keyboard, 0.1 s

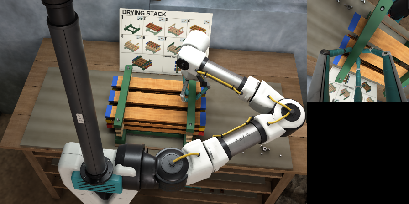R 132 1134 857, 0 100 0, -99 0 11, 30, tips 0 -27 199, 15 10 198, -15 11 198. Base. Camera 1302, -1 81 59, 100 1 0

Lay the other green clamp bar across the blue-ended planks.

> f4 x16
